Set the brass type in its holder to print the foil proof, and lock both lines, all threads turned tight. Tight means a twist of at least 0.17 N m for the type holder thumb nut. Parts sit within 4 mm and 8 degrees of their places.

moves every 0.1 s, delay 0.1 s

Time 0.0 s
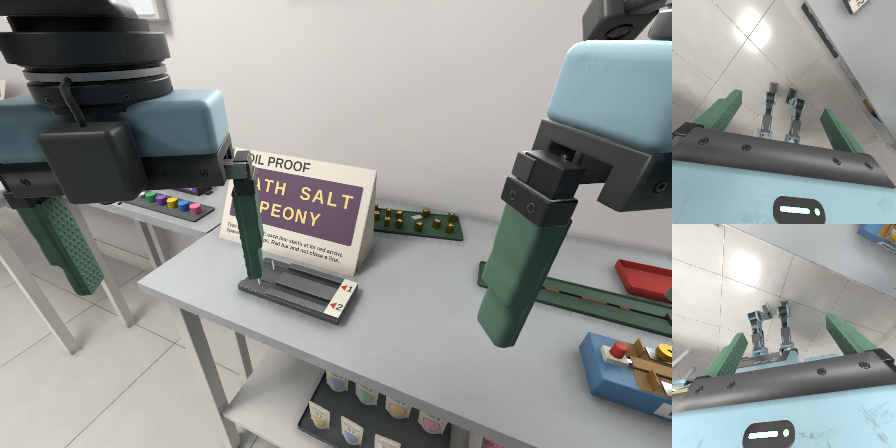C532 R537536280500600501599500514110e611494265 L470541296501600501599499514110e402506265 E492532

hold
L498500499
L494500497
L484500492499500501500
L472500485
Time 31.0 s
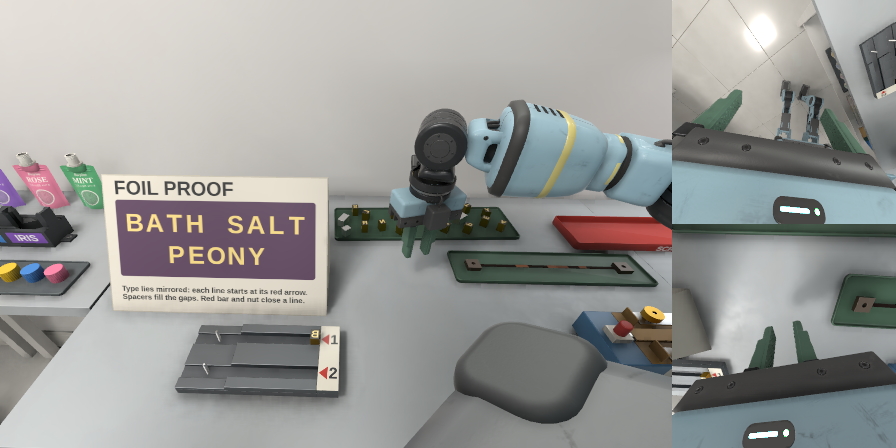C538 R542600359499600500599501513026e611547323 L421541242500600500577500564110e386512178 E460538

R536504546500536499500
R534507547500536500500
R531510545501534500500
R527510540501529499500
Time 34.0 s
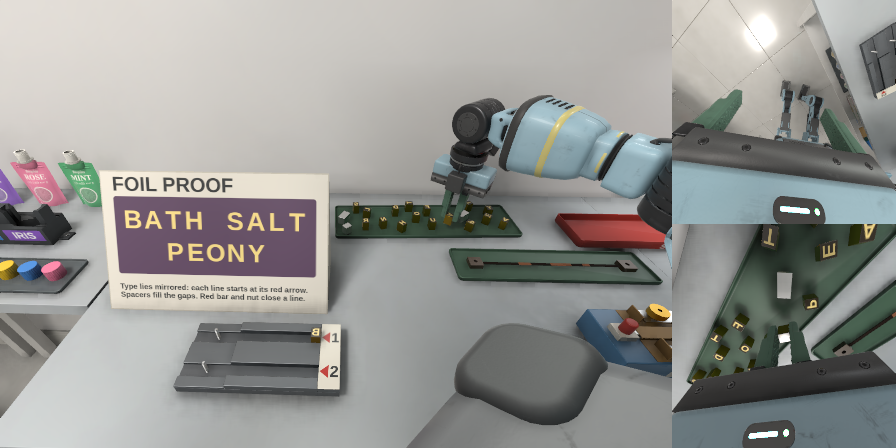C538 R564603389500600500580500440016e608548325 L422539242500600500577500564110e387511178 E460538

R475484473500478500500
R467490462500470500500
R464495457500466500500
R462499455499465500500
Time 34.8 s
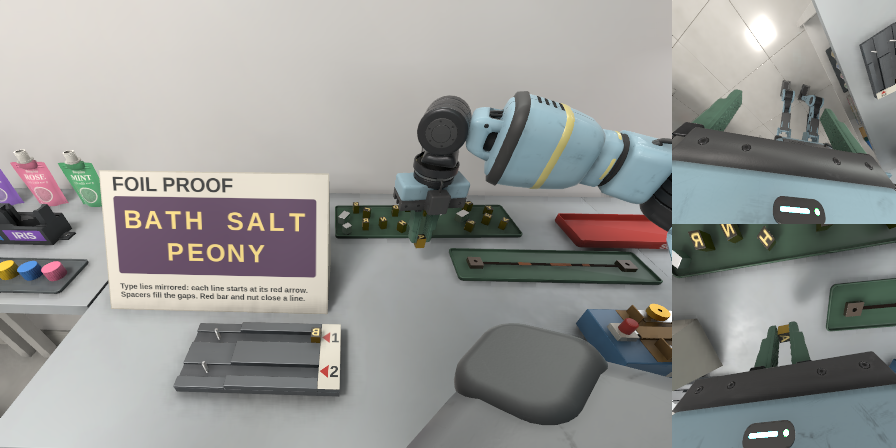C538 R536597356501600500597499525016e606548327 L422539242500600500577500564110e387511178 E460538

R460500457500465501500
R460500457499465500500
R459500459500465500500
R458501460500465500500
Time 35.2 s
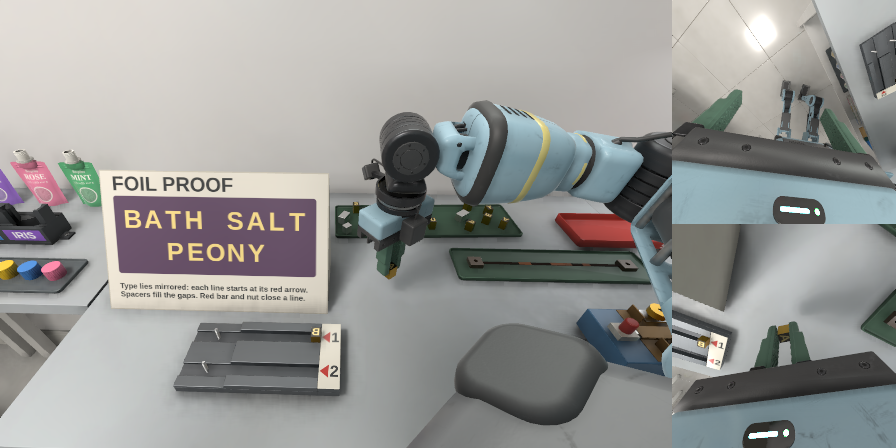C538 R521597340500600500575500566016e598548332 L422539242500600500577500564110e387511178 E460538

R456502462500466500500e452501517
R454504465500466500500e447501515
R455506470500468500500e449503512
R459506476499472500500
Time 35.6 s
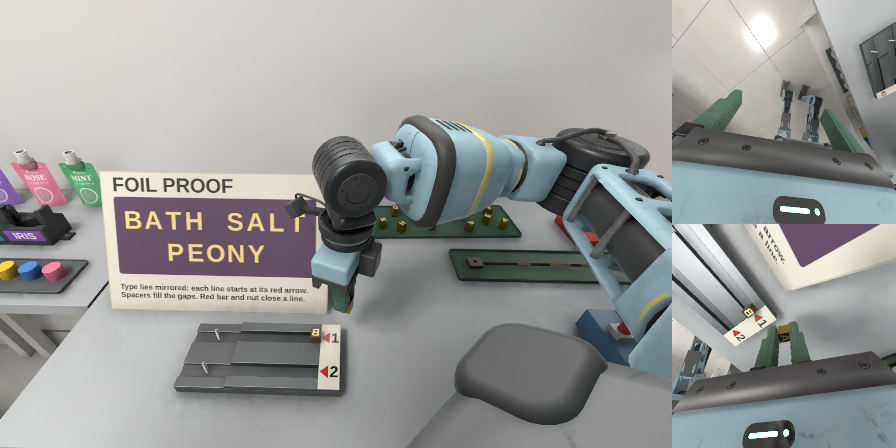C538 R499599321500600500526499597016e571550340 L422540242500600500577500564110e387511178 E460538

R470504487500481501500
R482503496500490501500
R492502500
hold
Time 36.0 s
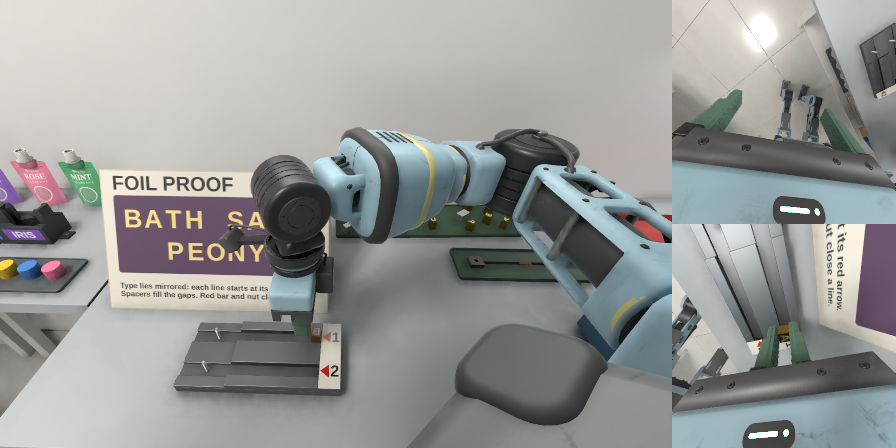C538 R488600316500600500501500600016e561551341 L422539242500600500577500564110e387511178 E460538

hold
hold
R501503500
R502507500
R502510500
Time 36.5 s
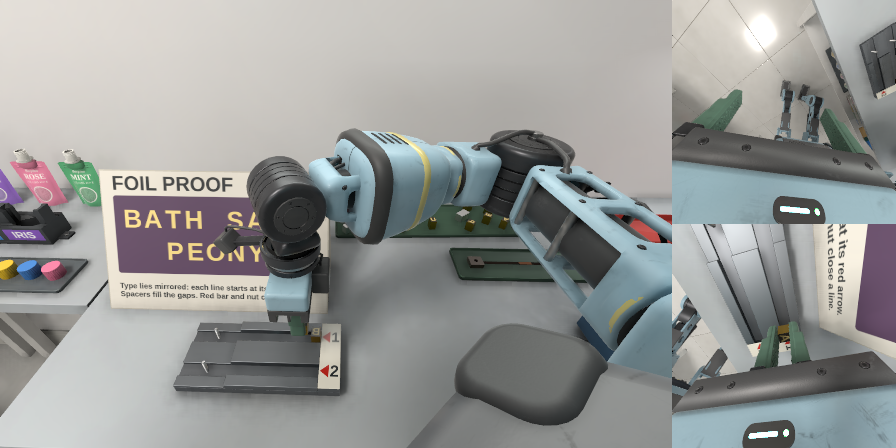C538 R488601316500600500501500600016e561551341 L422539242500600500577500564110e387511178 E460538

R501509500
R501507500
R501506501
R502506501
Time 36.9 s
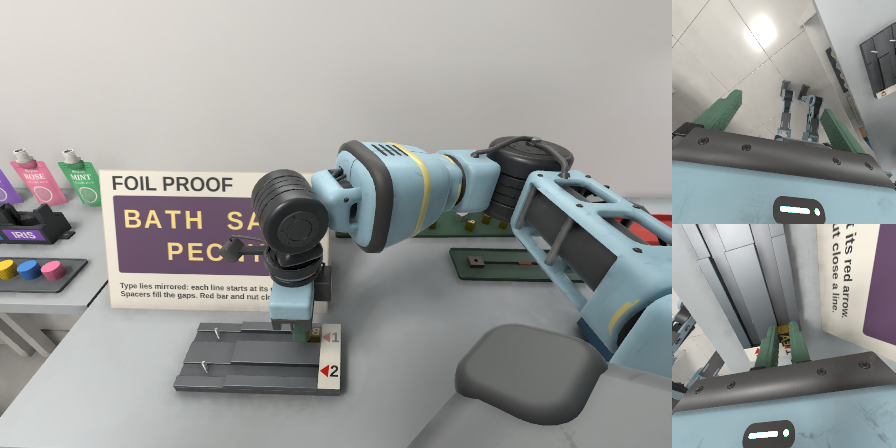C538 R488605316500600500501500600016e562553341 L422539242500600500577500564110e387511178 E460538

R502506500
hold
R501501500
hold
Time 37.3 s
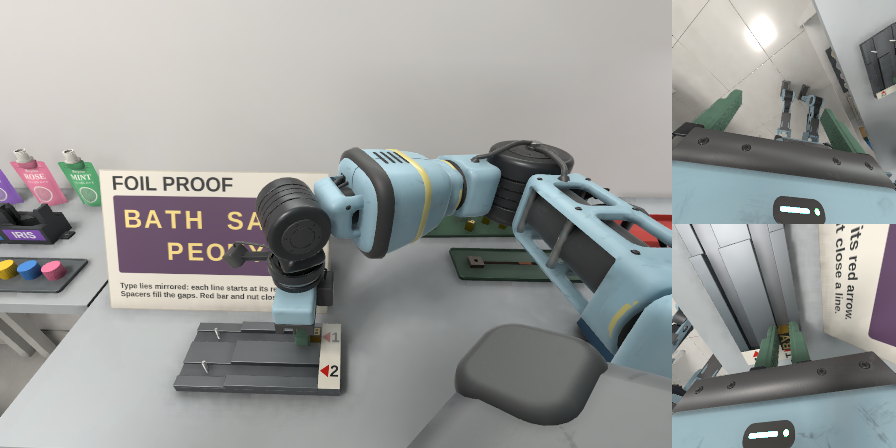C538 R489607316500600500501500600016e563554341 L422539242500600500577500564110e387511178 E460538

hold
R501500500500500500510
hold
hold
hold
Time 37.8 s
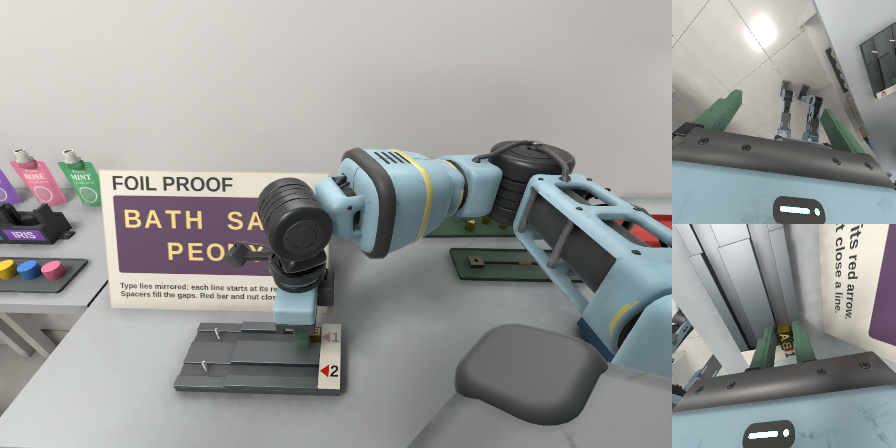C538 R489607316499600500501500600026e563554341 L422539242500600500577500564110e387511178 E460538

hold
hold
R500495500
R501490500
R509483499500502500500
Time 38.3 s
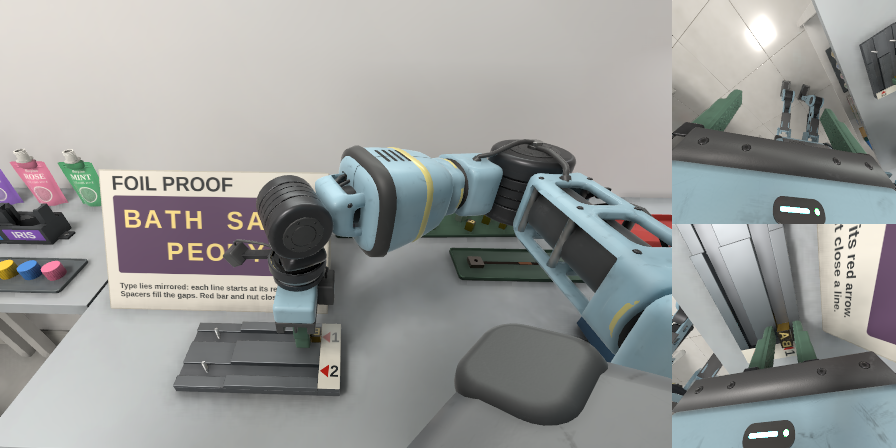C538 R489605316499600500501500600026e563554341 L422539242500600500577500564110e387511178 E460538

R520480501500505500500
R534482511500512500500e538488496
R543487523500519500500e549489491
R545493534499523500500
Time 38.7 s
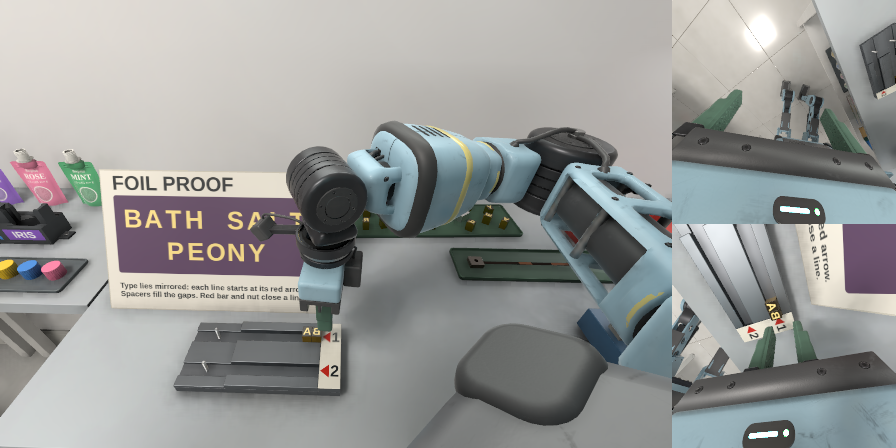C538 R502597322499600500519500598026e578549339 L422539242500600500577500564110e387511178 E460538

R542498542499525500500
R537501547500526499500
R533501550500525499500
R529500553500525500500
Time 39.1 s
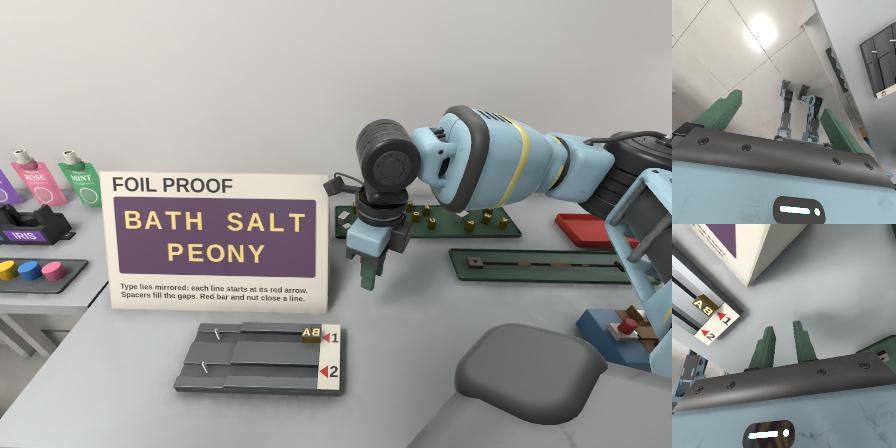C538 R519597341500600500554501584026e596549332 L422540242500600500577500564110e386511178 E460538

R527500555500526500500
R525500555501526499500
R523500556501526499500e499496501
R521500557500525500500
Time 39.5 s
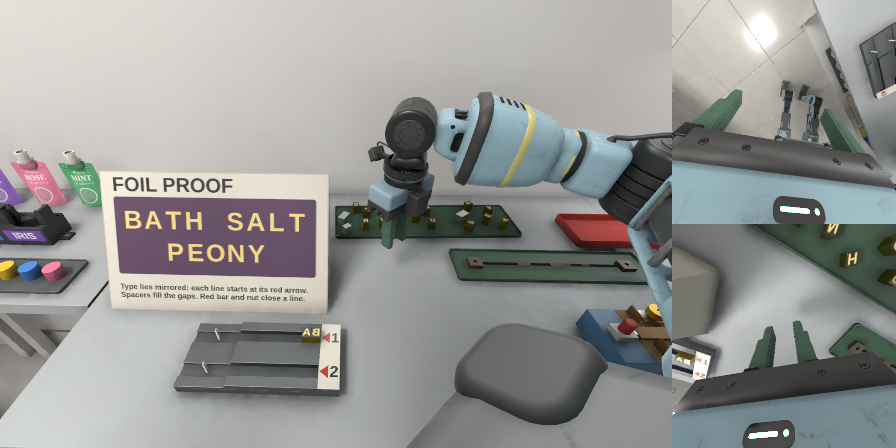C538 R530597365500600499582500557026e599548331 L422539242500600500577500564110e387511178 E460538

R520501558501525500500
R519505558501526500500
R520508557501526500500
R519511553501524500500
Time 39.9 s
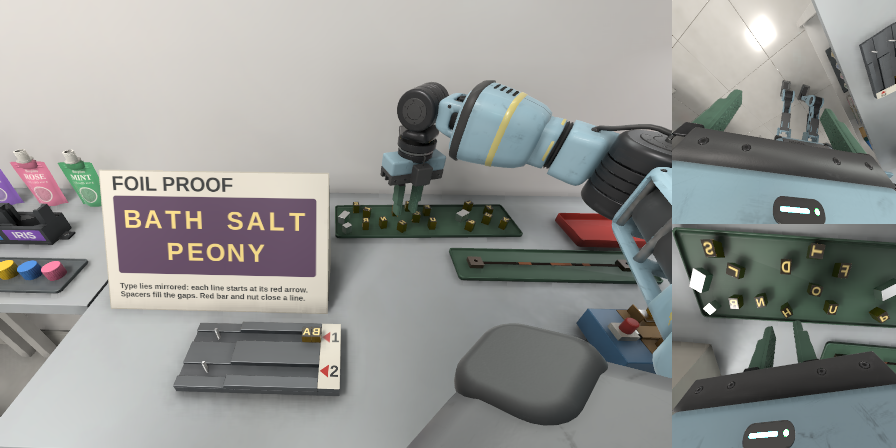C538 R539599390500600499598501521026e592548334 L422539242500600500577500564110e387511178 E460538

R517512546501520499500
R512509531501513499500
R505506516501507500500
R501503506501503500500
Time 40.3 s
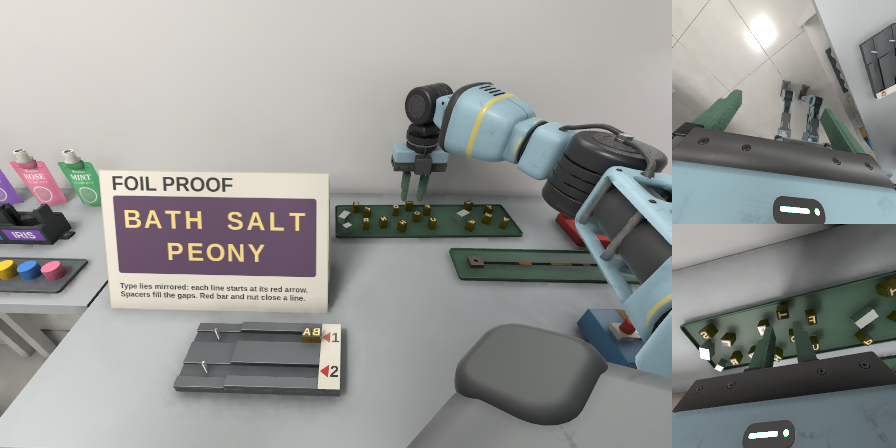C538 R545603404500600499600500499026e583550337 L422539242500600500577500564110e387511178 E460538

hold
hold
hold
hold
R500505501
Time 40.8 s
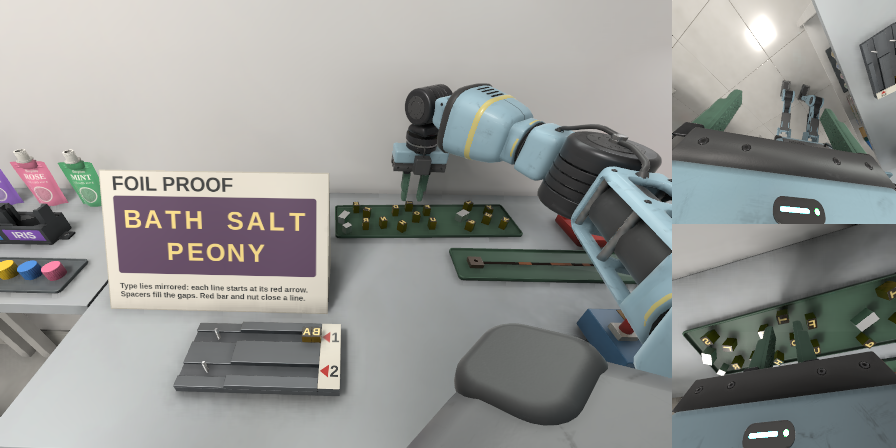C538 R545603405500600500600500498026e583550337 L422539242500600500577500564110e387511178 E460538

R500511502500501500500
R500513502
R500512501e499501500
R500508500
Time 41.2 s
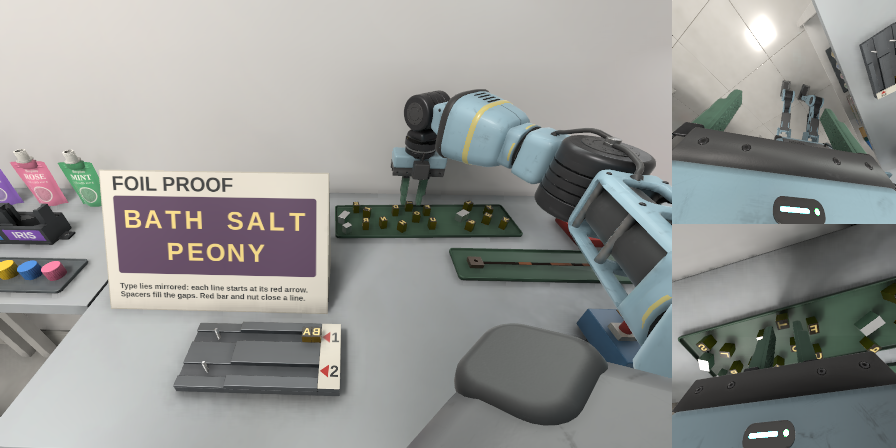C538 R545608405500600500600500497026e582551338 L422539242500600500577500564110e387511178 E460538

R500504500
R500502500
hold
R500500500500500500474
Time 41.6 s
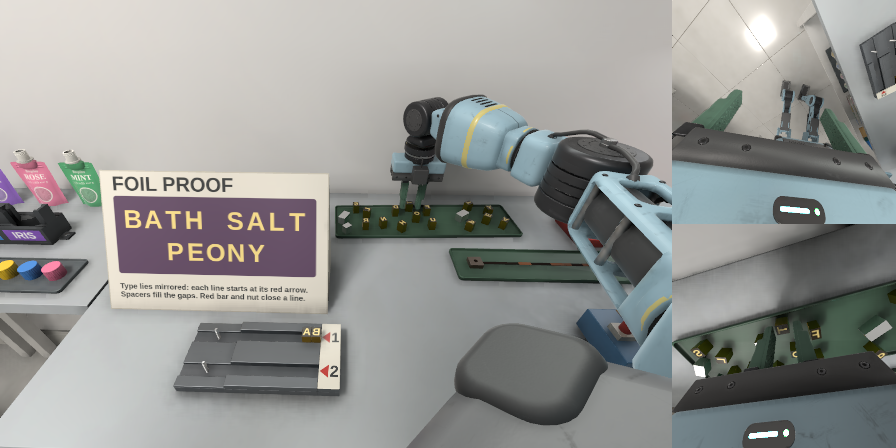C538 R545610406500600500600500497026e582552338 L422539242500600500577500564110e387511178 E460538

hold
hold
hold
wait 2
R500497500
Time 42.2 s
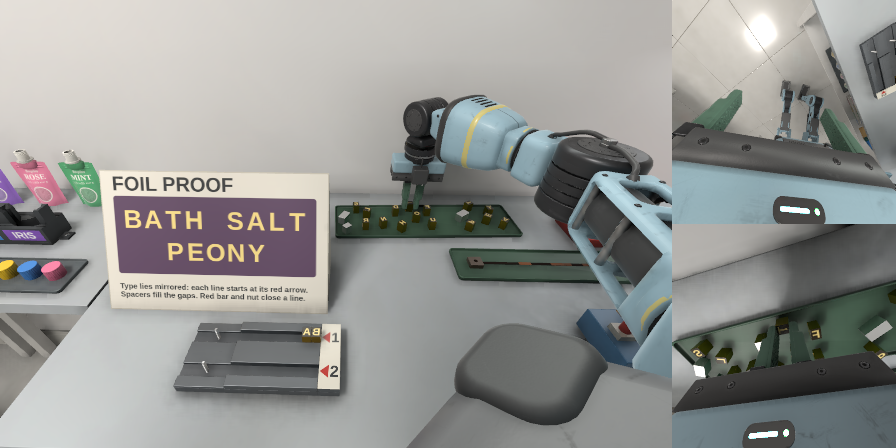C538 R545610406500600500600500497016e582552338 L422539242500600500577500564110e387511178 E460538

R500492500
R500486499
R499482498500498500500
R496479494500491500500
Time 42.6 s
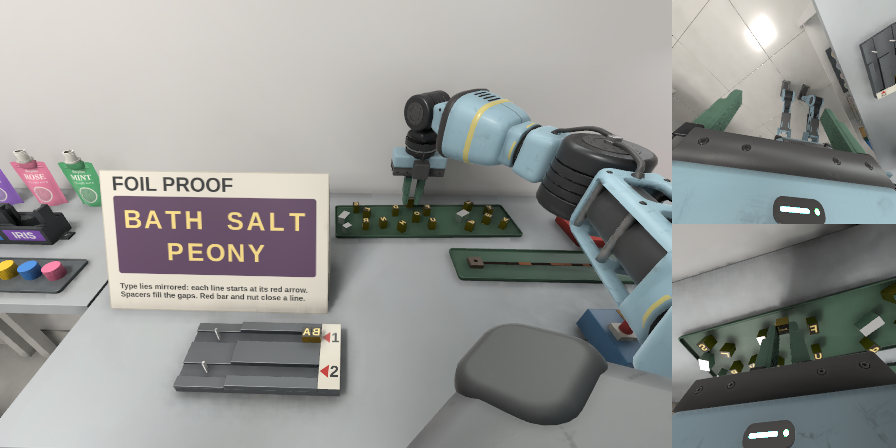C538 R545605405500600500600500498016e582550338 L422539242500600500577500564110e387511178 E460538

R493478488500483500500
R490480479500471500500
R486483471500461500500
R485486467500456500500e517493494
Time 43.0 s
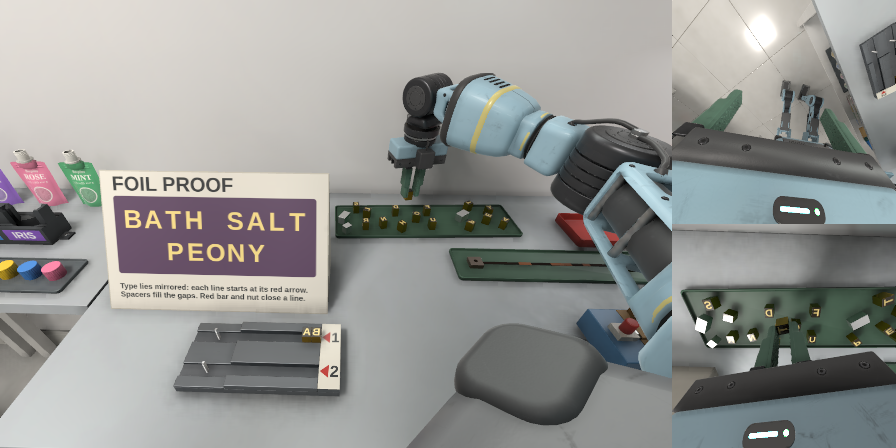C538 R540595397500600501592500539016e588548336 L422539242500600500577500564110e387511178 E460538

R485489465500454500500
R486490465500453500500
R485490465499453500500
R486489465499454500500
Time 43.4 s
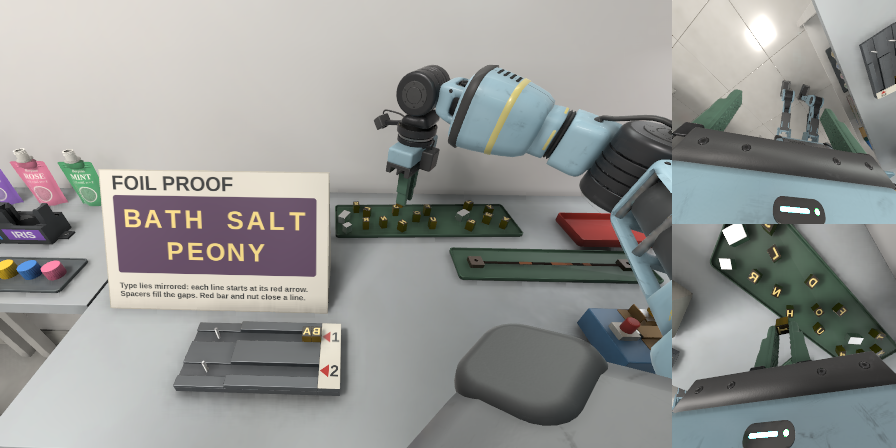C538 R535591383500600501552499585016e593546334 L422539242500600500577500564110e387511178 E460538

R485489465500454500500
R485490465500454500500e504496498
R485490465500454500500e504494498
R485490466500453500500
